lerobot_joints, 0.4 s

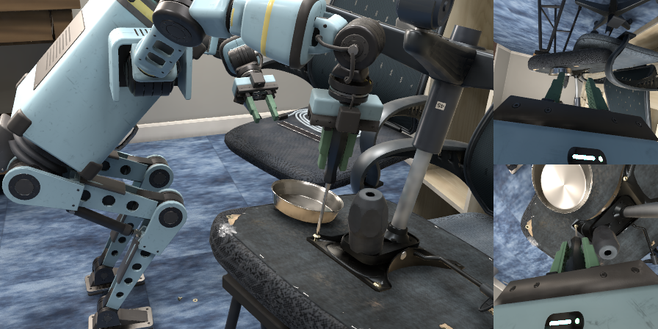R joints 40 128 -31 64 139 -89 67, 371 -717 814, -9 7 -99, 96 -27 -11, 26. L joints 120 6 -84 111 57 -42 25, 419 -227 707, 4 -87 -50, 100 5 0, 40. Torso joints 122. Camera -22 -1484 1227, 27 86 -44, 96 -29 1
{"right_j1.pos": 40.5, "right_j2.pos": 128.1, "right_j3.pos": -30.6, "right_j4.pos": 64.1, "right_j5.pos": 139.3, "right_j6.pos": -88.9, "right_j7.pos": 66.6, "right_grip.pos": 23, "left_j1.pos": 119.8, "left_j2.pos": 5.9, "left_j3.pos": -84.4, "left_j4.pos": 110.8, "left_j5.pos": 56.8, "left_j6.pos": -41.6, "left_j7.pos": 24.5, "left_grip.pos": 37, "t1.pos": 121.8}

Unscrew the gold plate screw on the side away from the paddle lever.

{"right_j1.pos": 44.8, "right_j2.pos": 122.8, "right_j3.pos": -24.7, "right_j4.pos": 64.2, "right_j5.pos": 129.6, "right_j6.pos": -94.3, "right_j7.pos": 25.1, "right_grip.pos": 0, "left_j1.pos": 119.9, "left_j2.pos": 5.9, "left_j3.pos": -84.4, "left_j4.pos": 110.8, "left_j5.pos": 56.9, "left_j6.pos": -41.7, "left_j7.pos": 24.5, "left_grip.pos": 37, "t1.pos": 121.3}
